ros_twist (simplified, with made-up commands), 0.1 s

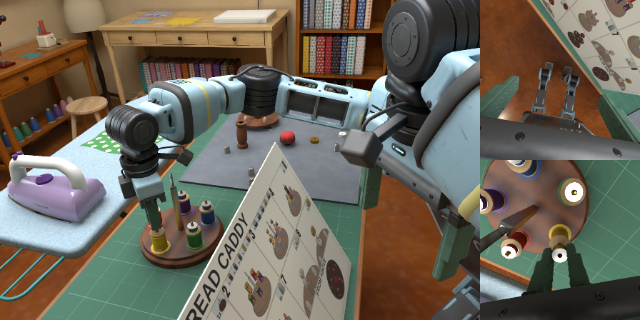R 615 -336 101, 0 0 -100, -11 99 0, 19. L 362 53 299, 0 0 -100, 0 -100 0, 110. Base. Camera 618 301 592, -25 -82 -52, -94 33 -7

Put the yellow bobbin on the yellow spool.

right_twist: {linear: {x: 0.001, y: 0.001, z: -0.047}, angular: {x: 0.00, y: 0.00, z: 0.00}}
right_gripper: {position: 0.016}
left_twist: {linear: {x: 0.000, y: 0.000, z: 0.000}, angular: {x: 0.00, y: 0.00, z: 0.00}}
left_gripper: {position: 0.110}
cmd_vel: {linear: {x: 0.000, y: 0.000}, angular: {z: 0.00}}
